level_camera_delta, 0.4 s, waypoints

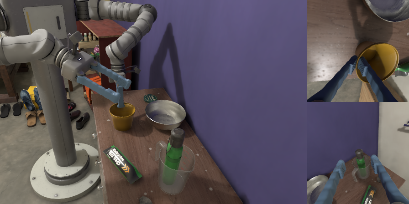R -69 321 528, 90 35 -25, -27 1 -96, 66. L -105 586 824, 10 97 -23, 26 -25 -93, 2. Camera 673, 5 56 83, 100 -9 0

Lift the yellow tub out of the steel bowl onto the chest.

R501500499 L500500500501500499536
